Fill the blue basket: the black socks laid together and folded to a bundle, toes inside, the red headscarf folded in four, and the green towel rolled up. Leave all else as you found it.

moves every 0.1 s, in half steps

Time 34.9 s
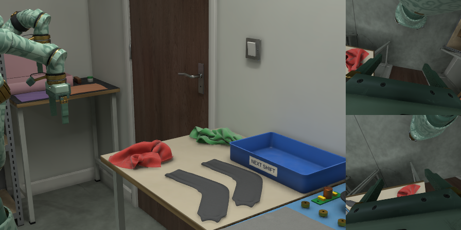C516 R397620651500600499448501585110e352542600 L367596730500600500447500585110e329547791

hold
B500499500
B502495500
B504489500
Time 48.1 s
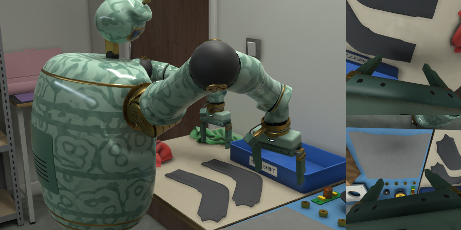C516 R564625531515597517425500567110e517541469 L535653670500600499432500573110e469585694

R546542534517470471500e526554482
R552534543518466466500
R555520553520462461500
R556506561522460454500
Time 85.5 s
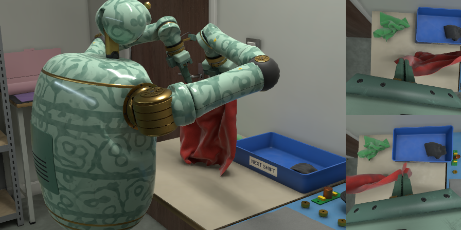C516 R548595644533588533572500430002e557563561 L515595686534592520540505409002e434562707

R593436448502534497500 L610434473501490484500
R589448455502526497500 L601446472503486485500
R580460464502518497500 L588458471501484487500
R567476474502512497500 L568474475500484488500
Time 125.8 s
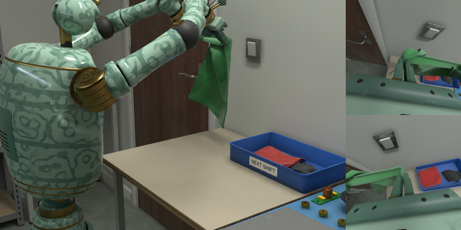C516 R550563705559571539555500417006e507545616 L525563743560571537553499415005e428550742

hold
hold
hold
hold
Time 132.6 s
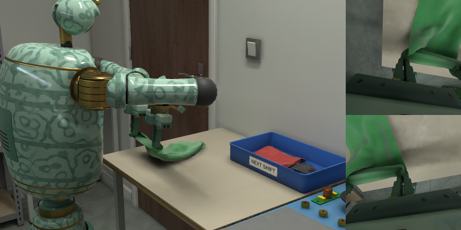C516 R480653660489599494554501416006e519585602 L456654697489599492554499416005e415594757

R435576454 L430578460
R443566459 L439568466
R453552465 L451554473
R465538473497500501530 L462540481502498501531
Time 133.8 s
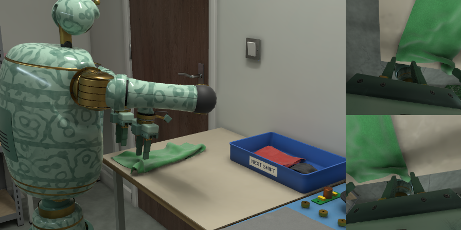C516 R471655654489599494561502421036e519591601 L446656692491599493547498412039e413600756

R570426550519444496500 L571424541496556483500
R586450562525428494504 L591450551495572478500
R595476570527422496500 L604476557496578473500
R598494574528420494500 L609494560494580472503
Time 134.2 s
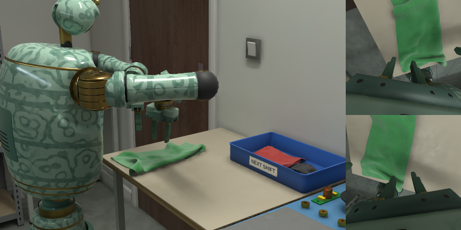C516 R488646667492599506592510461041e520580599 L465647703503600491498491400042e413588759

R598510574529420492500 L610508558494580472500
R598518574529420492500 L608516557495580471500
R595526575528422494500 L608524554495578471500
R591532572528422494503 L606530553495578471500
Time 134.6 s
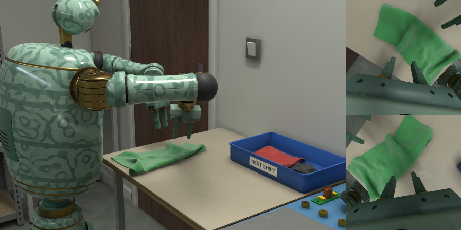C516 R508650683488597520598508519041e520581601 L488650714513597481443492419042e416588757

R583534567528428494500 L598532548496572473500
R572532558525440494500 L583530541496560476503
R555526544517462496500 L565526532498538485500
R538520534508482498500 L547522523500516493500
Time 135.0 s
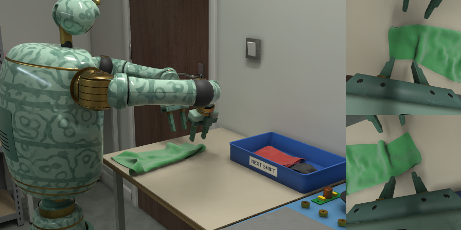C516 R523655694482595527584501554044e517588609 L504656723517595473416499445045e423592752

R519512519 L526512512
R506506506 L508506503501500498500
hold
hold
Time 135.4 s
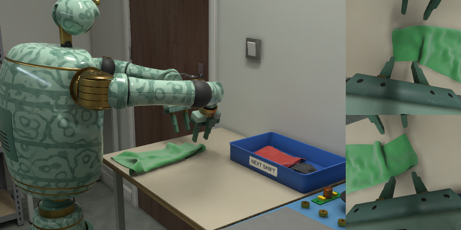C516 R524656695482594528584500554044e516589612 L506657724518595473416500446045e426593750

L498500499
hold
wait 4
L497500501
hold
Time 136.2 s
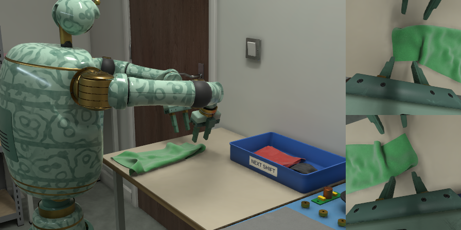C516 R524657695482594528584500554044e516590612 L506657724518595473416500446045e426593750

hold
L500498500
hold
R487496494 L487496494
R465492485497500501500 L467492484499500502500
R439488469496500502503 L442488472497500505500
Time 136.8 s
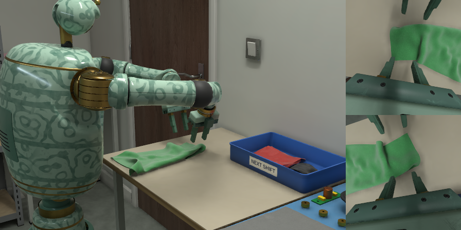C516 R521656694482595527584501554044e517589610 L503657722517595473416500446045e423593752

R416484456496500507500 L420486461496500507500
R403486448495500508500 L409488454496500507500
R398490444495500508500 L405490451495500508500
R399494443495500508500 L405496449495502508500
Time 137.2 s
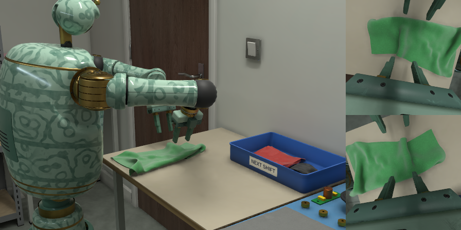C516 R502654684478594524584506554047e519587601 L486654714513594470416495445045e413592758

R399498443495500508500 L404500446495502508500
R398504440495498508500 L404504446495500508503
R398508440495498508500e502504478 L406508447495500508500
R404510442495500508500 L412512449495500508500
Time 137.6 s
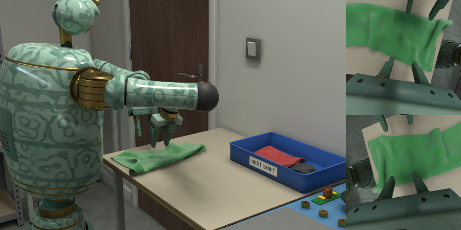C516 R482655672473594521583512554047e520588595 L466655703509594467417489446048e404593762

R416512449496500507500 L421514452495500508500
R431514456496500507500 L436514459496500507500
R448510467 L451510469497500505500
R466506479498500503500 L468506480
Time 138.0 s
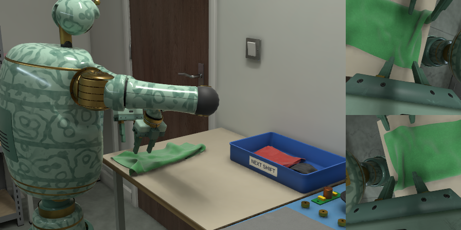C516 R467657663469593519583516553047e520591593 L453658694505593465417484446048e399596763

R485504490
R495502497 L497502498499502502500
hold
hold
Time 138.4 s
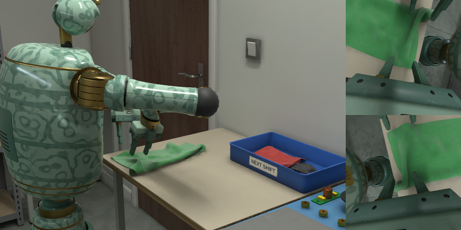C516 R465658662469593519583517553047e520591593 L451659693504593464417483447048e399597763

hold
R496514500503500495500 L495514497503500495500
R494532498506500490500 L490532496506500490500
R491552499510500485500 L489550495510500485500
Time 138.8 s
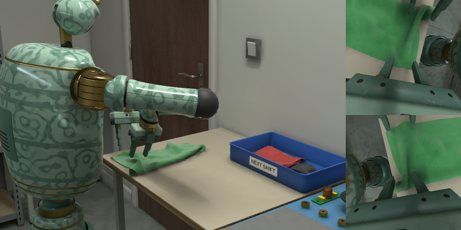C516 R464661662472594521583514554047e520593593 L450662693507594466417486446048e398598763

R492560497512500481500 L492558497510500480500
R494552498511500483500 L497552498508498484500
R498536499508500488500 L498536499508498488500
R500518500 L498518499
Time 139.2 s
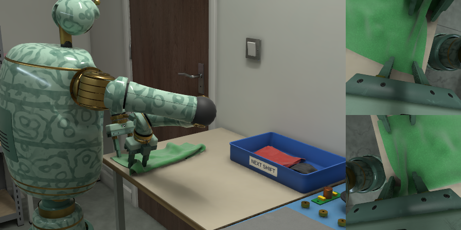C516 R463671662482595527584501554047e518599595 L449672692517594472416499445048e395604762

hold
R501508498499500502489 L499504502500500500490
L499504502499500502490
L500506500500500500497
